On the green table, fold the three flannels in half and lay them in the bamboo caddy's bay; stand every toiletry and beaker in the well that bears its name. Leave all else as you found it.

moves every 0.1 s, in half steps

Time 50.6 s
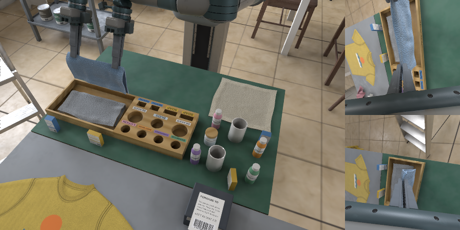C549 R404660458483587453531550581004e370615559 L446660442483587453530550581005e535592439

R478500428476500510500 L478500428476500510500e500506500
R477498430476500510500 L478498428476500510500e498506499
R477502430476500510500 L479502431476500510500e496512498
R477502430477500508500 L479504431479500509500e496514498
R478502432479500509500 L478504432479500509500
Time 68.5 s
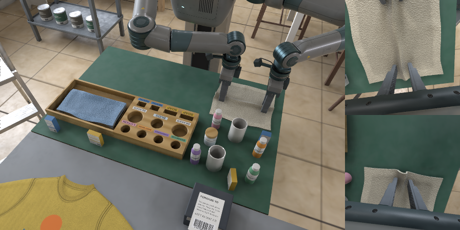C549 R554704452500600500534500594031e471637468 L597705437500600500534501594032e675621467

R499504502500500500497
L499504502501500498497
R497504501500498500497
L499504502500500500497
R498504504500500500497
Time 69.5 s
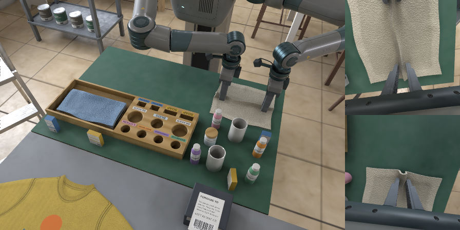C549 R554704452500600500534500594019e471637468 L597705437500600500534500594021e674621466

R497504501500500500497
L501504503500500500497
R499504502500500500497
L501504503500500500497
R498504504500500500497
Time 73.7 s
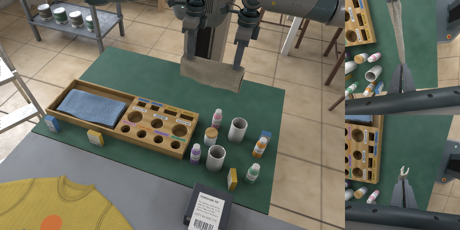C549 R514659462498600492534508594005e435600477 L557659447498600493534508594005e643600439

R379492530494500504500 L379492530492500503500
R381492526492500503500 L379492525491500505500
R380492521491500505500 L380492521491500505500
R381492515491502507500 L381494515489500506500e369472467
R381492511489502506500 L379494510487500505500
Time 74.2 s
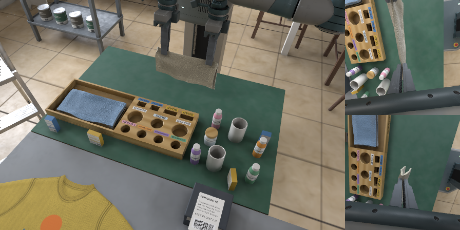C549 R489658466495599486534515593005e412600490 L532658451496599486534514593005e615593429

R380494506486500507500 L378494505486500507500
R380494502486500507500 L378494501484500506500
R380494497484500506500 L379494495484500508500
R382494492484502508500 L381496489484502508500
R382494487482502508500e422516598 L382496485482502508500
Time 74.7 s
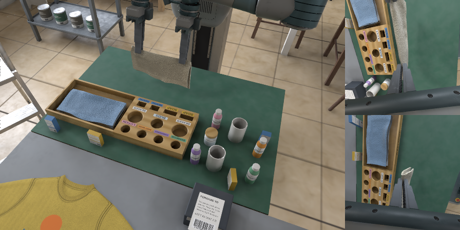C549 R464657465491597476533526591004e393603508 L506657450492597476533525591005e589589426

R385494484481500509500e429516598 L382496481481502509500
R383494484481500509500e434518600 L383494479479500509500
R384494482481500509500 L384494477479500509500
R385494480482502508500 L384494477479500509500
R385494480482502508500 L385494475479500509500e403496524
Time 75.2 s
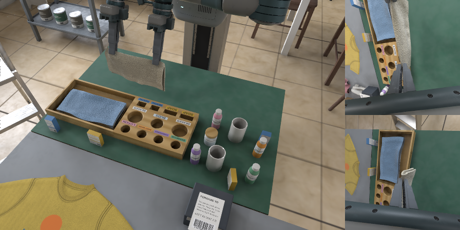C549 R439656461486592463532539586004e380607529 L482656446487592463532539587005e566587428

R386494478479500509500 L385494475479500509500e406496528
R387494479479500509500 L387494474479500509500e410498529
R393494475479500509500e471536585 L391494470478502510500e417506528
R399494466479500509500 L399496462478502510500e428506526
R409498458479500509500 L409500453478502510500
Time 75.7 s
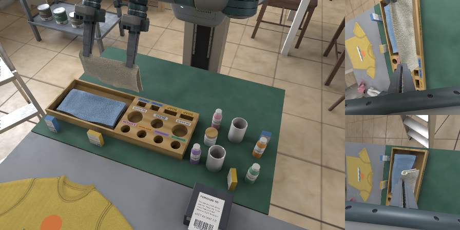C549 R416656455482585451529552580004e372613547 L458656440483585451530552580005e547587435

R419498451479500509500 L419500444478500510500
R430500445479500509500 L432502441479500509500
R440502440479500509500 L440502436479500509500
R452502439481500509500 L452504434479502509500
R459504437482502508500 L460504431482502508500
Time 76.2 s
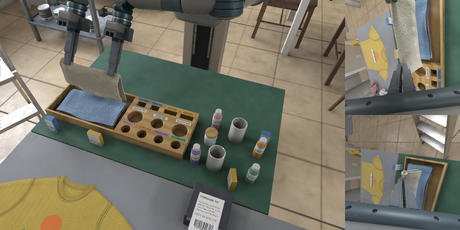C549 R402657443477577440526564572004e371618553 L444657428478577440527564572005e538589438

R466504436482500508500 L468506432482502508500
R470506437482500506500 L470506431482500508500
R470504437482500506500 L471506434482500508500e486518503
R472504438482500506500 L473506435482500506500
R476510444484500506500e506518481 L475510442484500506500
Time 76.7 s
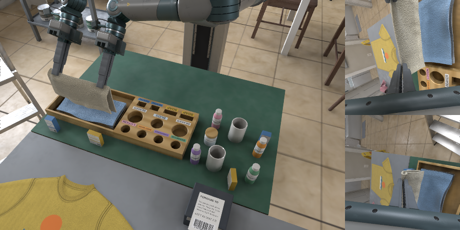C549 R395659430475568432524573564004e372622550 L438659414475568431524573564005e535593439

R481516453487500505500e505518483 L480516450487500505500
R486524466491500505500e502514490 L487524464
R491528479e504520491 L492528477
R496524488e503520493 L496526488
R500522494e502516496 L500522494
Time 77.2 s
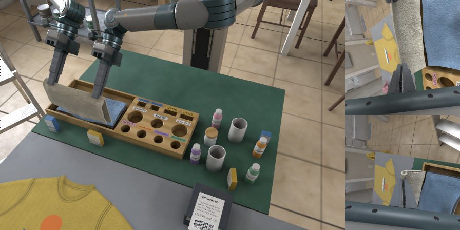C549 R392664423473565429522576561004e372625547 L434664408474565429523576561005e533597438

R501518498 L503520497
R501512498498500499500 L503512497
hold
hold
hold
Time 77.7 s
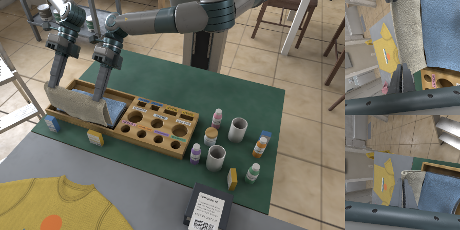C549 R392666423473564428522576560004e373627547 L435667407474565429523576561005e533600438

hold
hold
L502498501497500501500
hold
hold
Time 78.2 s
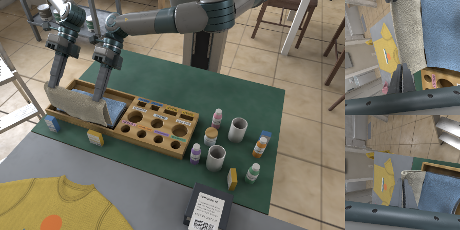C549 R392667423473564428522576560004e373627547 L434667407473564428522577560005e533600438

hold
hold
hold
hold
R504500502 L504500502
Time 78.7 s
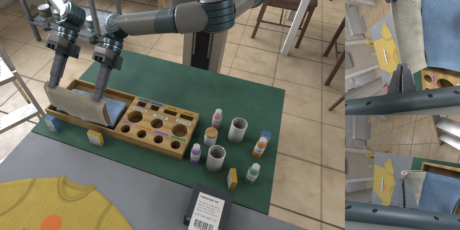C549 R392667423473564428522576560004e373627547 L434667407473564428522577560005e533600438

R504504502 L504504502
R503510503 L505510504
R504516506 L504514506
R507518514 L508518512
R509518521 L509518519
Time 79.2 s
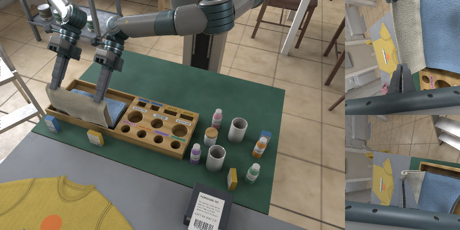C549 R393670424473564428522576560004e372628548 L435670408473564428522577560005e532602438

R511514524 L511516524
R513514527 L513514527
R512514529 L513514527
R512514529 L513514527
R512512529 L514514528
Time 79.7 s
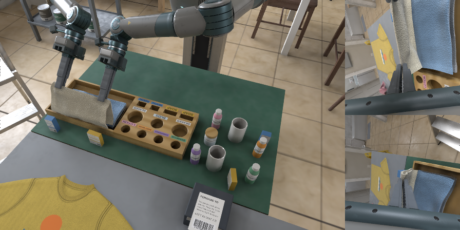C549 R395673430473564428522577560004e372630552 L437673414473564428522577560005e532603438

R513514527 L514514530
R513516527 L514516530e492508503
R513516527 L513516527e492508503
R511516526 L511518526e492510503
R511518526 L511518526e492512503
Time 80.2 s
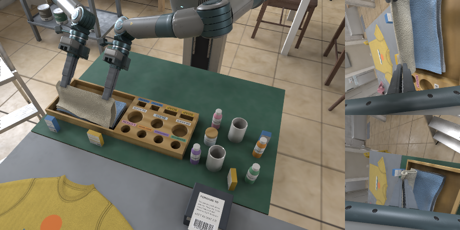C549 R397677435473564428522577560004e371632556 L439677419473564428522577560005e532605438

R511518526 L511518526e492512503
R511518526 L511518524
R511518524 L511518524
R511518524 L511520524
R511520524 L511520524
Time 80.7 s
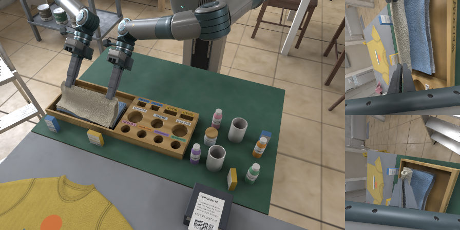C549 R399681440473564428522576560004e371633559 L441681424473564428522577560005e530607438

R511520524 L511520524
R510520524 L512522522
R510522522 L510522522
R510522522 L510522522
R509522521 L510522522
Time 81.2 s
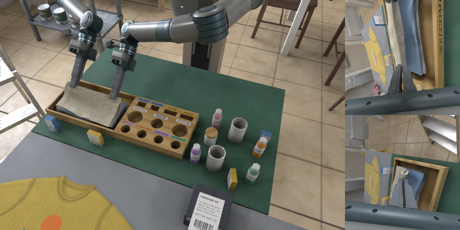C549 R400686445473564428522576560004e371636562 L443686429473564428522577560005e529610439

R509522521 L510522522
R510522522 L510522522
R509520519 L509520519
R508516516 L508518516
R505512513e500502504 L505514513
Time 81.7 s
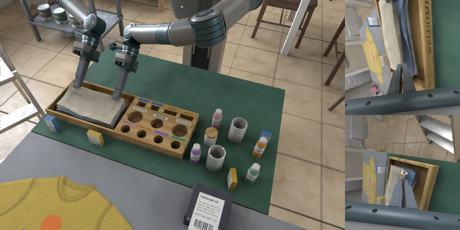C549 R402691448473564428522577560004e371638565 L444691433473564428522577560005e528614439

R504508510e499498502 L504510510e493504501
R504504506 L504504506
hold
hold
L504498502
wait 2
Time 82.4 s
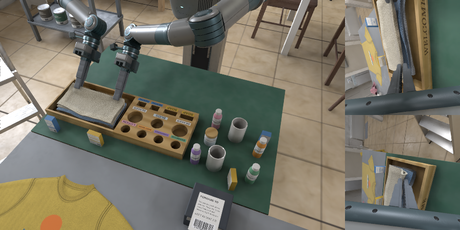C549 R402692449473564428522577560004e371637566 L444692434473564428522577560005e527614440

R502496501500500500517 L502496501500500500517
R502492501 L502494501
R503490503 L504492502
L504490502
R503494503
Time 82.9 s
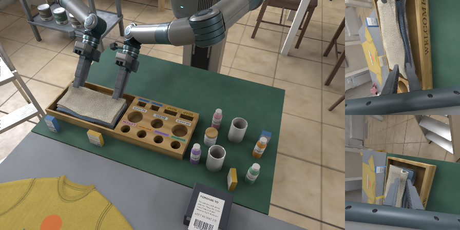C549 R402691450474564428522576560021e371637566 L444691434473564428522577560022e527614440

L503494503
R505494504 L504494506
R505490509 L505490509
R507486514 L505486513
R508482518 L508482516
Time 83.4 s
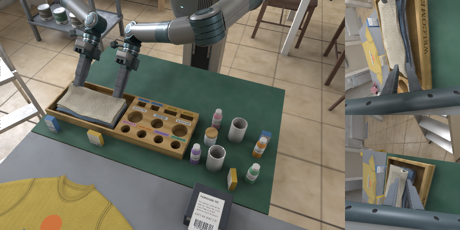C549 R403690451474564428522576560021e370636567 L445690435473564428522577560022e527613440

R509478519 L509480521
R510476522 L510478522502500501500
R511474524503500499500 L511474524504500500500
R511470524508500497500 L511470524508500497500
R513464527513500495500 L513466527513500495500
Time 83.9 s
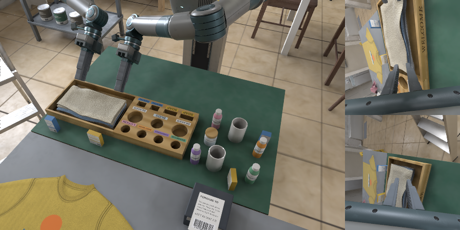C549 R404685456474566430523575562021e370634569 L447685440474566430523575562022e528610440

R513462527518500494500 L513462527518500492500
R514460528520500493500 L514458530520500493500
R514458528523500492500 L514458530521500491500
R511462524520500493500 L511464524518500492500e512474496
R509470519516500494500 L509472519516500494500e510478498
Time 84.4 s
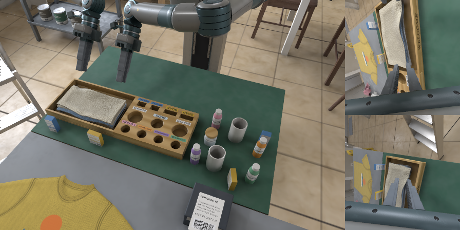C549 R407677461478577440527564572021e369628568 L449677445478577440527564572022e531604439

R508482512 L506482511
R506490507505500498500
hold
hold
R502498501
hold
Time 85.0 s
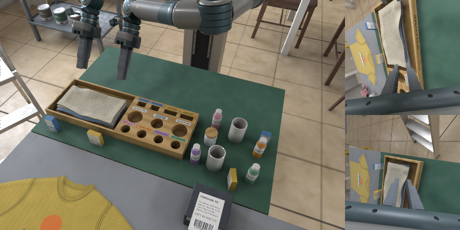C549 R407676462479579442528561574021e369626567 L449676446479579442528561574022e531602438

R501498498501498503526 L509496499500500500512
R499496493503494503500 L519496495503500499500
R497496486504490506500 L536492487504500500500
R495494476508484508500 L554490479507500499500
R492494468511478511500 L573488472510500498500
